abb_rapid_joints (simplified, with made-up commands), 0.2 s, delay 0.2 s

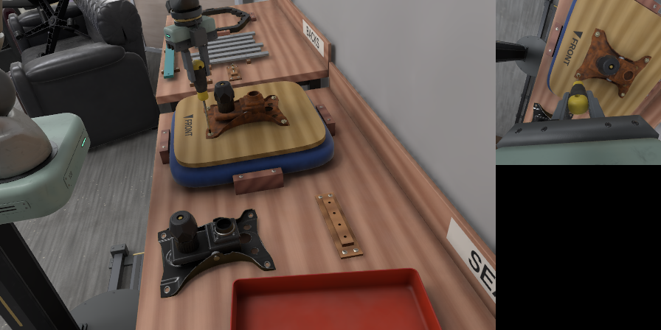R joints -21 18 0 115 0 47 82, 450 158 257, 0 0 -100, 87 49 0, 31. Torso joints 559. Base. Camera 492 -770 624, 4 81 -58, 99 -13 -11
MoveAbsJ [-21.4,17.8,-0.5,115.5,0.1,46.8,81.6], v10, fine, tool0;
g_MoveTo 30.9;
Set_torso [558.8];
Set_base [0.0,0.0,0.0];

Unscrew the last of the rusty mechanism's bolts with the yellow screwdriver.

MoveAbsJ [-12.8,18.4,9.8,115.2,-4.4,46.8,30.5], v300, fine, tool0;
g_MoveTo 21.4;
Set_base [0.0,-0.2,0.0];
